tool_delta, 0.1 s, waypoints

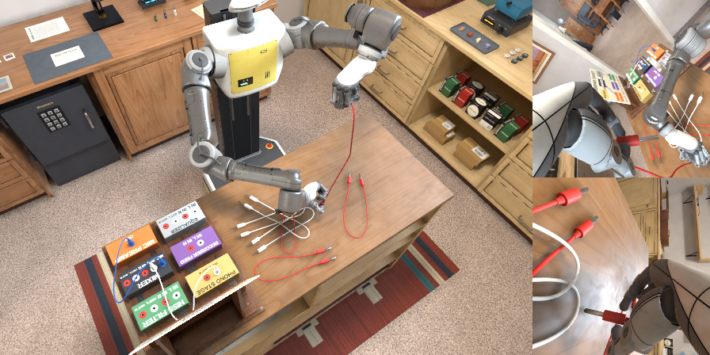R 241 1245 710, 66 74 -13, 18 1 98, 12, tips 17 31 122, 18 71 124, 7 47 80, -11 43 71. L 247 788 778, 14 97 -20, 82 0 57, 2, tips 17 -37 122, 19 -62 124, 7 -48 69, -11 -46 61. Base. Camera 1288, 1 83 55, 100 -2 0

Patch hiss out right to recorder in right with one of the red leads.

R500500500500499500495t500504501i500496500m500500500r500501500 L500500500500501499498t500495499i501505498m500500500r500500500 B500500500
